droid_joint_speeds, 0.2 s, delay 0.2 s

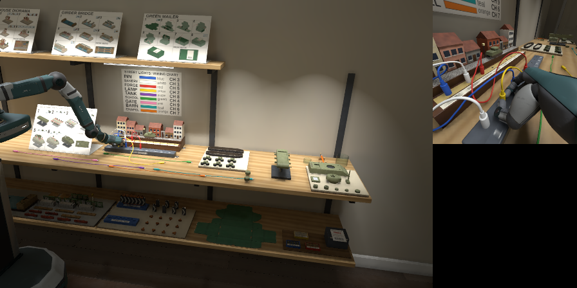R joints -51 71 88 -34 52, 461 547 32, -9 64 -76, 98 20 6, 2, tips 20 34 107, 19 56 108, 7 45 63. Torso joints 787. Base. Camera 1370 -1366 822, -13 93 -35, 99 15 4

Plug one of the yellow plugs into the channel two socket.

[0.00, -0.07, 0.07, -0.01, 0.00, 1.00, -0.001, -0.074, 0.050, -0.015, 0.057, 0.043, 0.000, 0.000, 0.000, 0.000, 0.000, 0.000, 0.00]
